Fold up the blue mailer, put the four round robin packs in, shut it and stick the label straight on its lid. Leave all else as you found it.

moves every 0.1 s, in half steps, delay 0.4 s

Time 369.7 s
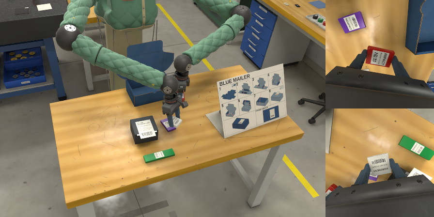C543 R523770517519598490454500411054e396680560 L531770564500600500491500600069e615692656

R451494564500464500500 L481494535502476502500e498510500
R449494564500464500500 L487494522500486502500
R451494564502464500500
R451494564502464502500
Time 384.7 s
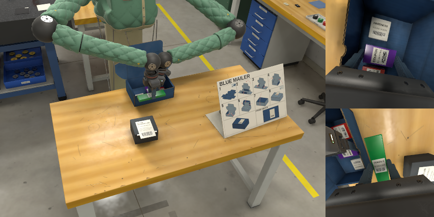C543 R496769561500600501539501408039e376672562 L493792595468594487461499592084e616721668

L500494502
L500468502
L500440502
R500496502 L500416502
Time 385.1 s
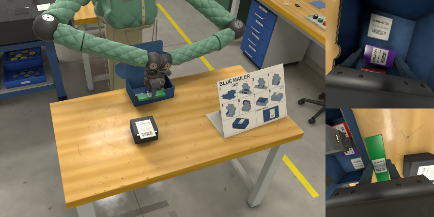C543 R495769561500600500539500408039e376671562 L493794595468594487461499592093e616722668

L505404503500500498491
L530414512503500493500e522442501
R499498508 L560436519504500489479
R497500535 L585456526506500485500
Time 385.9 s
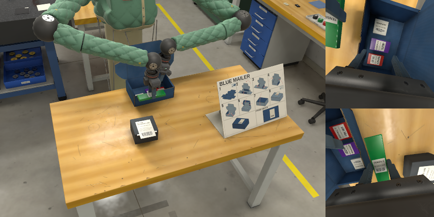C543 R495769565500600500539500408039e376672562 L507768599477597490461500592062e624705672

R490538591e524532496 L597476528509500478492
R492568556e522550497 L585480526507500481500
R495586519e522558499 L566484520506500485500
R497574505e518548499 L538490512505500491500
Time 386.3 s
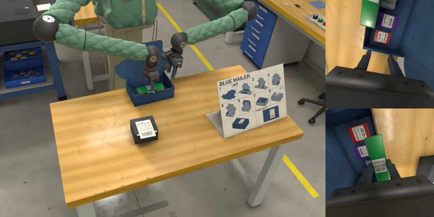C543 R493773586500600500539500408039e377673561 L529763605491600496461500592041e632695683

R498542500500502498510e510532500 L511496504
R498514500500500498509
R496502501500500500500
hold
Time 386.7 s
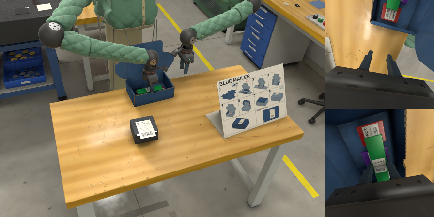C543 R492788591499600501539501408039e380683561 L541761609499600500461499592040e636690690

R498492502
R498464502
R496432501
R485410494e474450502
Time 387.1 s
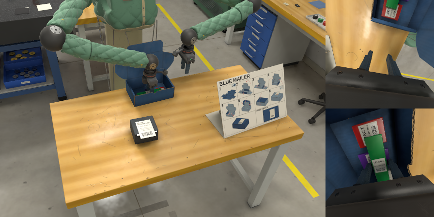C543 R492790591500600501539501408048e381684561 L541761609499600500461499592040e636690690

R468406487500500500497e459444508
R437430473
R411454459500500500495
R398474455
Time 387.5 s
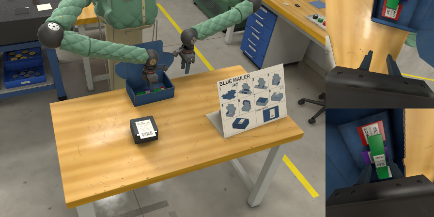C543 R491778590500600500539500408048e377677561 L541761609499600500461499592040e636690690

R398476455e396484536
R400474455
R404474456500500502497
R415480462
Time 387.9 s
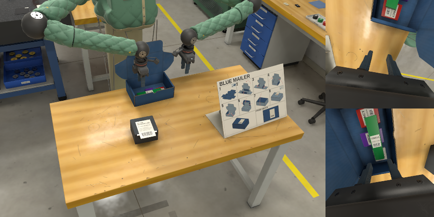C543 R472767581500600500539500408043e356671567 L541761609499600500461499592040e636690690

R435480469
R461486482 L500498502
R483494493e493496505
Re505496495
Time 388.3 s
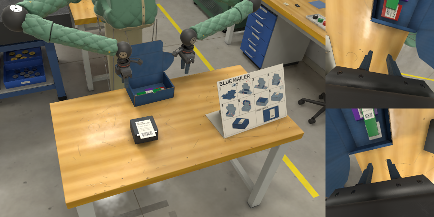C543 R454763573500600501539501408040e334668577 L541761609499600501461499592040e636689690

R500496502
hold
hold
R489486522 L496486525
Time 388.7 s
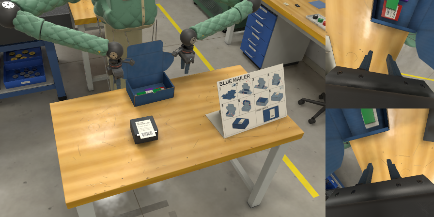C543 R449761570500600501539501408040e329668580 L541762609499600501461499592040e636690690

R474476542 L491476550498502500500
R461466561498498498500 L487468573
R456460569 L482464582
R457460575e458492533 L478462584500502498500e510486525
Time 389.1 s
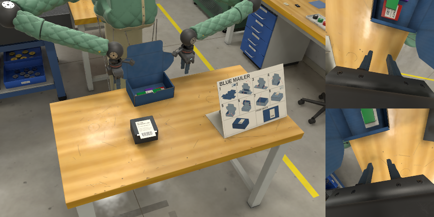C543 R448761571499600501539501408040e328667581 L540760610499600501461499592040e636689691

R467466574500498500493e471490523 L473466577500502498493e506484511
R501480562 L456480543
R536494551502500502490 L439494511500500500490
R552502537502500502500 L440502489
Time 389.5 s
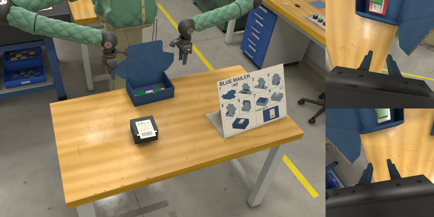C543 R437752588500600499540499408040e316666589 L536752629500600499462501593040e640686699

R546504523 L453504485
R527500516 L473502494
L490496503
hold
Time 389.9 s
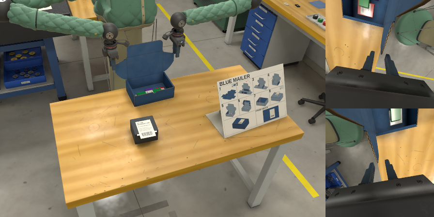C543 R443751597500600500540500409030e322665585 L525751631501600499462501593030e636687690

R501496504500500500470 L501496504500500500470
hold
R502500500
hold
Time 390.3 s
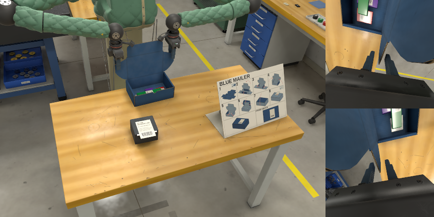C543 R446751599500600500540500409030e325665582 L522751630501600499462501593030e634688685

hold
hold
hold
hold
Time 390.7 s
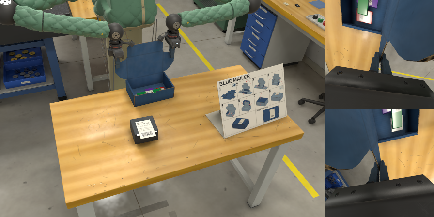C543 R446751598500600500540500409002e326665582 L522752630501600499462501593002e634688685

R500498502500496500500 L500498502500504500500
R503498495500484500500 L503498495500518500500
R506498489500470502500e515492490 L504498489500530502500
R510498486502462502500e516490487 L506498485500538502500
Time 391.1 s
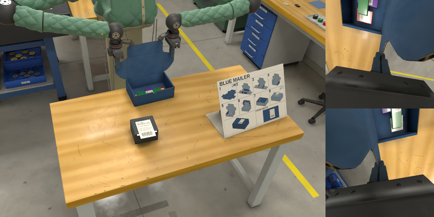C543 R446751598500600500541500409002e326665582 L522752630501600499463501593002e634688685

R512498486502460502500e518492487 L504498483500540500500
R512498488500460500500e521498489 L502498484500540500500
R512498488500460500500e523500488 L500498484500540500500
R513498490500460500500e520494487 L500498484500540500500
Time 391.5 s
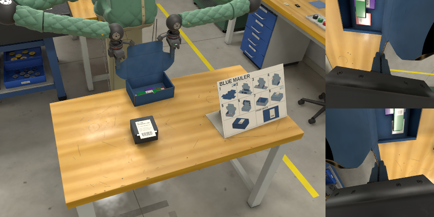C543 R448751596500600500557501418002e327664581 L523752628500600500480500598002e634687685

R515498492500462500500 L500498484500538500500
R515498492500462500500 L498498484500540500500
R515498494500460500500 L496498486500540502500
R517498493500460500500 L496498484500540502500
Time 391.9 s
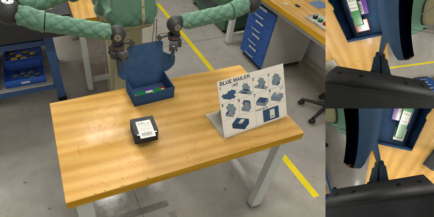C543 R450751593500600501578501438002e330662579 L523752624500600501510499600002e633685682

R517498495500460500500 L494498485500540502500
R517498495500462500500 L492498487500538502500
R516498498500462500500e528494486 L492498489500538502500e491496481
R516498500500462500500 L492498489500538502500e491496483
